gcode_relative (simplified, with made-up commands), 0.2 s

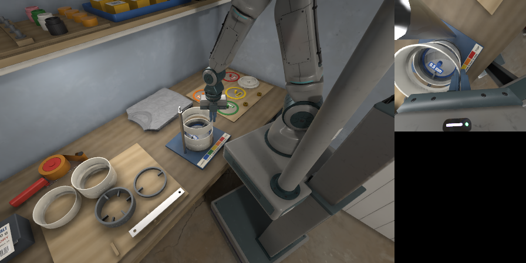R 329 172 163, -1 -1 -100, -51 -86 1, 2. Base. Camera -195 511 736, 62 -30 -73, -47 -88 -3

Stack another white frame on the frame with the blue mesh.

G91 G1 X-0.6 Y-0.4 Z-9.8 A0.0 B0.0 C0.0 S0.0
